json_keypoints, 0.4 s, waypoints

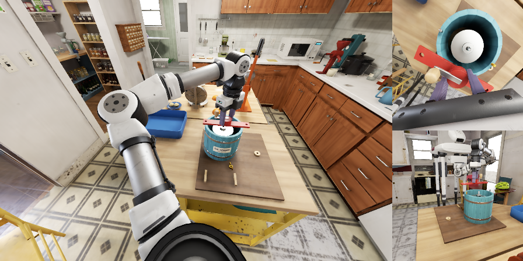R 707 -137 260, 0 0 -100, 60 -80 0, 43. Base. Camera 254 -1 598, 75 -1 -66, -1 -100 0
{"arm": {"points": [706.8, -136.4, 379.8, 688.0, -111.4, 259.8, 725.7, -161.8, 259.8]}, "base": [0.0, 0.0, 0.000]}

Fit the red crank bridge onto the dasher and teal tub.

{"arm": {"points": [765.5, -144.5, 362.6, 750.6, -123.4, 242.5, 782.3, -165.8, 242.8]}, "base": [-0.2, 0.0, 0.000]}
